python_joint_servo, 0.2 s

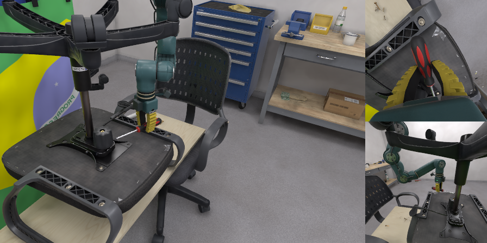R joints 62 -29 33 109 0 -113 47, 63 -251 837, 0 0 -100, 94 -34 0, 27. Torso joints 320. Base. Camera 529 -955 1425, -34 76 -55, 89 45 7
arm.servo_j([1.085, -0.507, 0.579, 1.901, -0.004, -1.975, 0.828])
arm.gripper.move(0.027)
torso.move(0.320)
base.move(0.000, 0.000, 0.000)

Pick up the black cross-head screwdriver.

arm.servo_j([1.081, -0.564, 0.574, 1.947, 0.005, -1.961, 0.678])
arm.gripper.move(0.002)
